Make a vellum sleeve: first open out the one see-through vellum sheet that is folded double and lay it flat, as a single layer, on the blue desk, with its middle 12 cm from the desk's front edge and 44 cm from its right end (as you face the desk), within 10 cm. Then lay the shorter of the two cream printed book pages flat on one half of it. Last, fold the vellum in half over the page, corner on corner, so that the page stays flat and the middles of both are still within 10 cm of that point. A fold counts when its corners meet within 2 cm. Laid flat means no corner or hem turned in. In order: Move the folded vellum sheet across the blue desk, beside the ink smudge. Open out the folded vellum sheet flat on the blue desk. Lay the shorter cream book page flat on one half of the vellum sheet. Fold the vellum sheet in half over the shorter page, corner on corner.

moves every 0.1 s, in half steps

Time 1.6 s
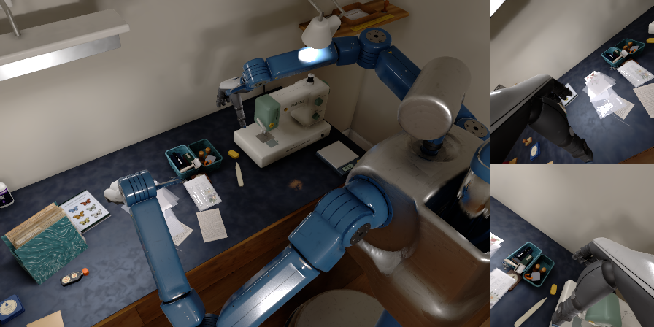C545 R487754578500600499443501582137t521485675i530648677m506649678r482650673l460647646e615682583 L417759454499600500557500418136t521515675i530352677m506351678r482350673l460353646e479766355

R504498499 L503496500
Rt510505502i500505498m500501500
Rt552537501i502521490m500513498r500506498l500501499
R503496500t582580481i505540476m500532493r498517494l496506496 L504498499
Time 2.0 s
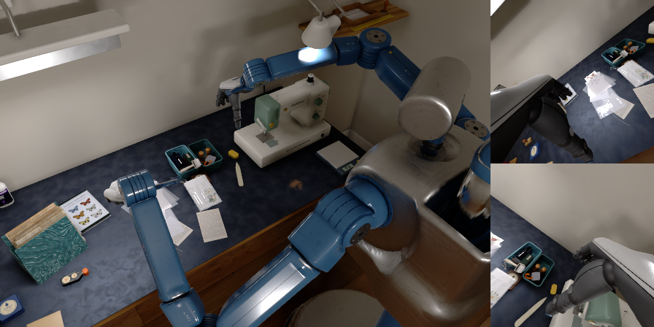C545 R487755578501600499443501582132t556504678i531658673m506657677r482653672l460646646e615682583 L417759454500600500557500418136t521515675i530352677m506351678r482350673l460353646e479766355

Rt570615452i507548466m500548483r495541479l491514490
Rt513621434i506534473m501551472r494541477l485526478
Rt474587448m501534475r495534475l487523479
Rt474541474i501506493m501513488r498513489l492514486
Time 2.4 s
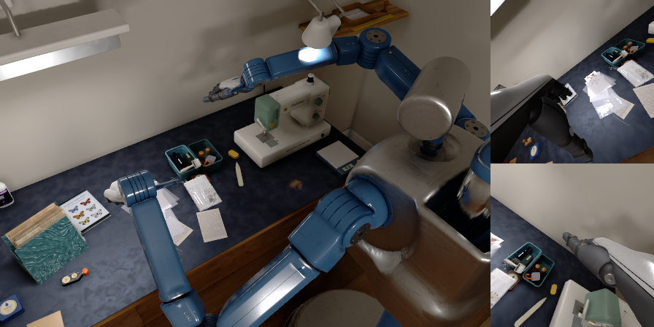C545 R487754578500600499443501582043t590641609i537696647m506714648r476701644l446668629e615682583 L417759454500600500557500418136t521515675i530352677m506351678r482350673l460353646e479766355

Rt486511495i501505494m500498501
Rt494495510i502493505m500462525r501483514l499498501
Rt489483520i504482515m500383521r505413529l503464520
Rt478475523i503468521m501352463r509360487l516405509
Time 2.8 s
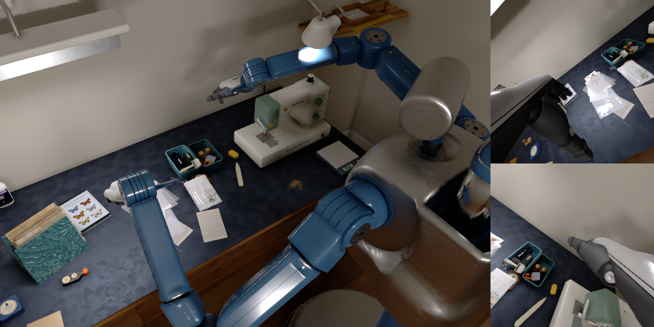C545 R487754578501600499443501582000t575634623i540680660m506629678r479644672l447646644e615682583 L417759454500600500557500418136t521515675i530352677m506351678r482350673l460353646e479766355

Rt469475516i503476514m501394421r509379427l523390460
Rt474484507i501485507m501461430r505442419l515429432
Rt488491502i500491503l510479447
R503498500t498497500m500500491l504501478
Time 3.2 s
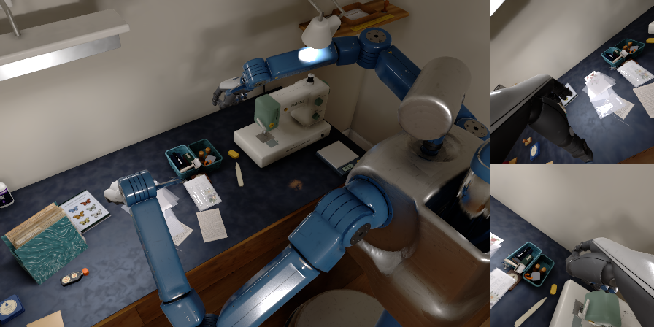C545 R487754578501600499443501582000t547613634i541658671m508556597r486552589l468552583e615682583 L417759454500600500557500418136t521515675i530352677m506351678r482350673l460353646e479766355

Rt500497501m500501493r500501493l502501493
Rt500498500r500500497l501501497 L503510506500496500500t500497501i500503501m500504500r500504500l500503501
Rt499498500r500500497l500501498 L507534516499492499500t500493501i500507501m500507500r500507500l500505503
Rr500501498 L511562528497486497500t500490501i500510501m500510500r500510500l500507504
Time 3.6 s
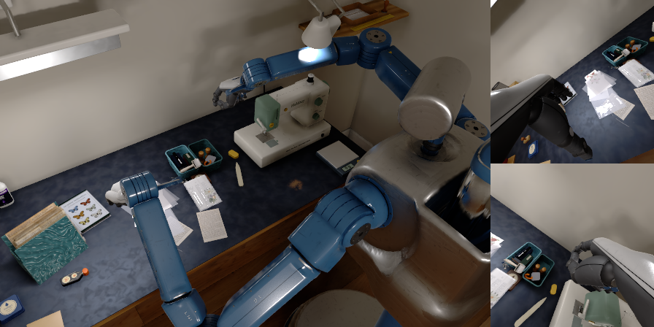C545 R487754578501600499443501582000t547611634i541656672m508557591r486552585l469553578e615682583 L417763456500600499560499420132t521510677i530358678m506356678r482356673l460356648e480767356

Rr500501498 L512584538497480497500t500489500i500510500m500511500r500510500
L512598544496476496500t500490500i500509500m500511500r500511500l501506503
L514606548496476496500t500490500i500510500m500511500r500511500l501506503
L512606550494476497500t500490500i500510500m500510500r500511500l500508503
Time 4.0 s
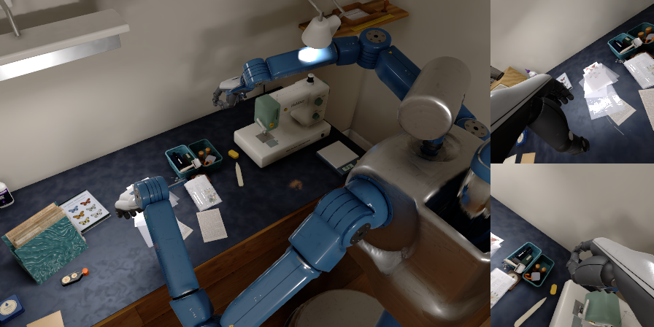C545 R487754578501600499443501582000t547611634i541656672m508557591r486553584l469554577e615682583 L419783465505600496572494431105t522497677i530371678m506371678r482370673l461365652e483773359

L514606548496476499500t500489500i500511500m500510500r500510500l500509503
L514602548497476497500t500495500i500501500m500501500r500505500l500507503
L514600545497476497500t500482500i500507500m500505500r500505500l500507502
L511592537499482499500t500499500i500501500m500502500r500502500
